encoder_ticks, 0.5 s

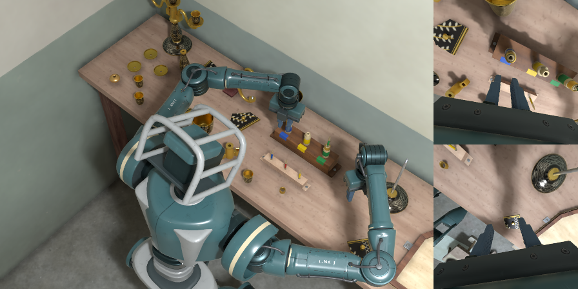R joints 101 62 -82 104 -80 106 -12, 432 -309 1082, 0 0 -100, 83 -56 0, 49. L joints 99 16 -93 74 99 -92 -109, 526 50 1020, 0 0 -100, 23 -97 0, 20. Torso joints 391. Base. Camera -473 -605 2559, 41 41 -81, 68 -73 -2
3202,2750,1118,3228,1134,3259,1907,49,3180,2225,987,2885,3173,1003,808,20,391,0,0,2048

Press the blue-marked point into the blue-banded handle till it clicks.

3200,2751,1117,3229,1132,3257,1907,49,3163,2271,978,3098,3156,1043,972,20,393,0,0,2048
